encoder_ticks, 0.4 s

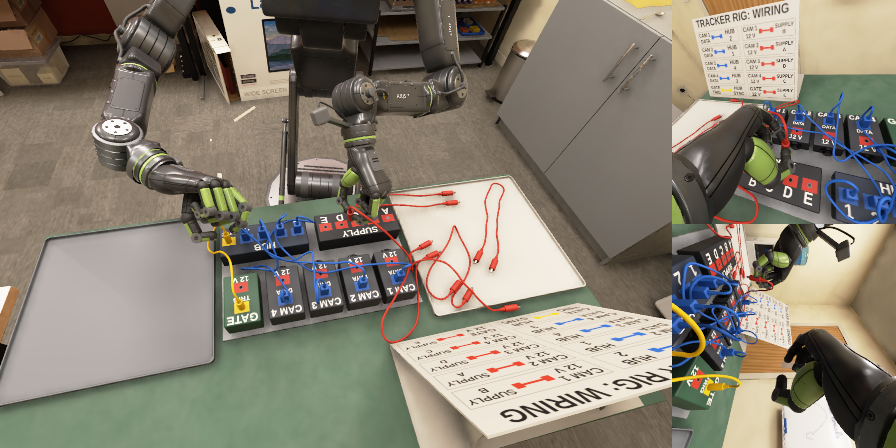R joints 55 26 -45 56 120 -48 -130, 688 -102 192, 76 40 -51, -25 91 33, 11, tips 17 29 106, 17 66 108, 6 44 74, -10 40 66, -21 39 60. L joints 40 18 -49 98 0 -90 101, 577 103 121, 35 -28 -89, -68 -74 -3, 2, tips 18 -33 106, 19 -56 109, 7 -45 63, -10 -43 56, -22 -42 51. Torso joints 432. Base. Camera 940 67 625, -57 1 -82, -5 100 5
2669,2341,1539,2684,3415,1506,573,11,17,29,106,17,66,108,6,44,74,-10,40,66,-21,39,60,2498,2257,1495,3161,2048,1021,3196,2,18,-33,106,19,-56,109,7,-45,63,-10,-43,56,-22,-42,51,432,0,0,2048

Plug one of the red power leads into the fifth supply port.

2670,2341,1539,2685,3414,1506,574,11,17,29,106,17,66,108,6,44,73,-10,40,66,-21,39,60,2416,2178,1448,3127,1849,1057,3423,0,18,-38,103,20,-46,104,7,-45,63,-10,-43,56,-22,-42,51,431,0,0,2048
